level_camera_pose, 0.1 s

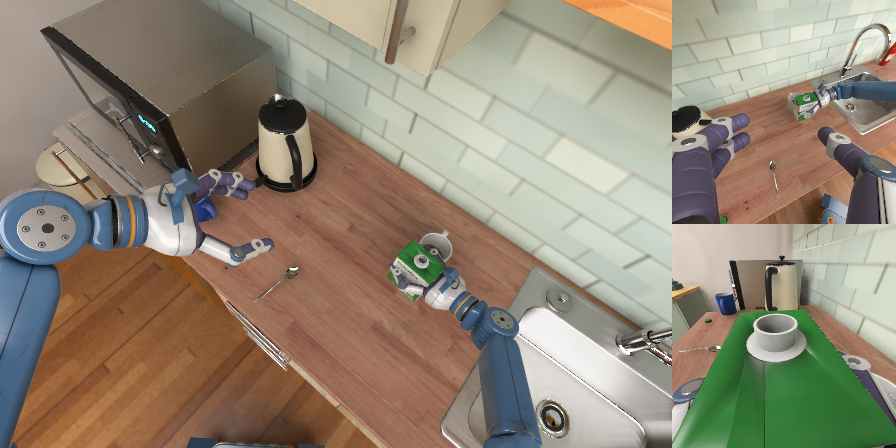R 211 765 339, -61 25 75, 77 -5 64, 40, tips 0 -37 144, 12 19 146, -12 22 147. L -89 459 261, 75 54 38, 42 7 -91, 75, tips 0 46 145, 12 -45 147, -12 -46 146. Camera 1830, 6 87 48, 100 -6 0
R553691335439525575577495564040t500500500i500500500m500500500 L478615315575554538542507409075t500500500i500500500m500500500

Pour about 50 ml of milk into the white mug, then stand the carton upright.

R562687330440538571576499565025t500521496i500482493m500479492 Lt500501500
